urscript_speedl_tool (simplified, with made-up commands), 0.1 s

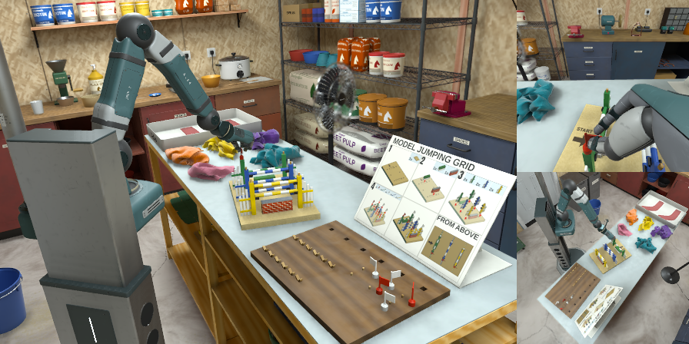R -94 497 1481, -9 78 62, 100 7 6, 1, tips 14 34 124, 16 56 126, 7 45 63. Base. Camera 684, -3 37 93, 100 7 0

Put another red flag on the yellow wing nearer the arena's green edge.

speedl(in_tool([0.000, 0.000, 0.000, 0.00, 0.00, 0.00]), a=5)
rq_move(231)
set_thumb([-0.005, 0.033, -0.001])
set_index([0.000, 0.000, 0.000])
set_middle([0.000, 0.017, 0.035])
set_base([0.000, 0.000, 0.00])
